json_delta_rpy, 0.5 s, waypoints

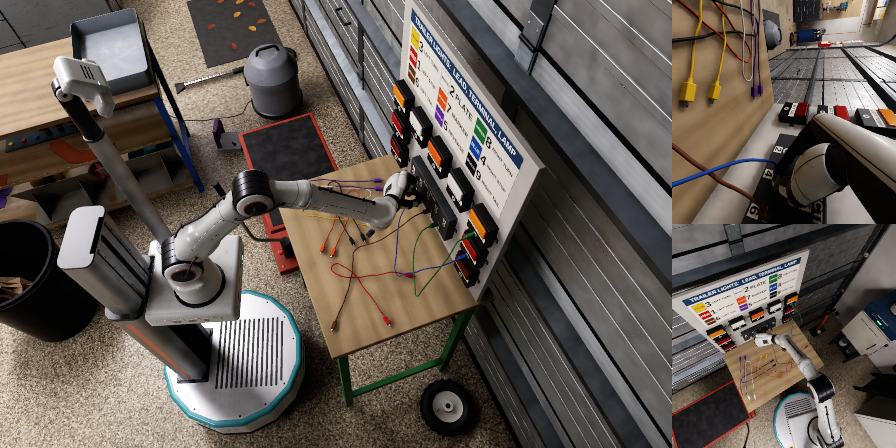R 814 274 145, 77 19 -61, -24 97 0, 0, tips 21 51 176, 23 80 178, 9 64 88, -14 61 79, -31 60 72. Base. Camera 557 -707 1564, -2 53 -85, 100 -5 -5

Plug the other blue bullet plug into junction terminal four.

{"arm": {"position": {"x": -6.1, "y": -2.6, "z": 2.1}, "rotation": {"roll": -0.1, "pitch": 0.1, "yaw": -0.1}, "grip": 0.05, "thumb": {"thumb_x": -0.1, "thumb_y": -5.8, "thumb_z": 0.2}, "index": {"index_x": -0.6, "index_y": 6.8, "index_z": -0.1}, "middle": {"middle_x": 0.0, "middle_y": -1.0, "middle_z": 2.9}, "ring": {"ring_x": -0.1, "ring_y": -0.8, "ring_z": 2.3}, "little": {"little_x": 0.8, "little_y": -1.5, "little_z": 1.6}}, "base": {"forward": -0.2, "left": -0.1, "turn_left": 0.0}}
